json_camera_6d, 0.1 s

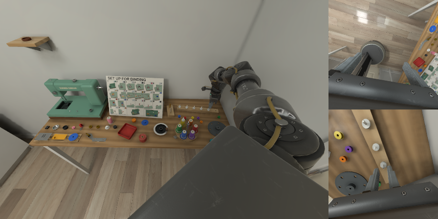R 357 -31 950, -1 69 73, 28 -70 66, 22. L -425 180 194, 0 68 73, -1 -73 68, 110. Base. Camera 746, 0 -68 -73
{"right": {"position": [0.357, -0.031, 0.950], "rotation": [-0.961, -0.205, 0.186, 0.276, -0.699, 0.660], "gripper": 0.022}, "left": {"position": [-0.425, 0.180, 0.194], "rotation": [-1.000, 0.008, -0.008, -0.011, -0.733, 0.680], "gripper": 0.110}, "base": [0.000, 0.000, 0.000]}

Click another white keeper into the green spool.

{"right": {"position": [0.357, -0.031, 0.950], "rotation": [-0.961, -0.204, 0.188, 0.277, -0.701, 0.657], "gripper": 0.022}, "left": {"position": [-0.425, 0.180, 0.193], "rotation": [-1.000, 0.008, -0.008, -0.011, -0.733, 0.680], "gripper": 0.110}, "base": [0.000, 0.000, 0.000]}
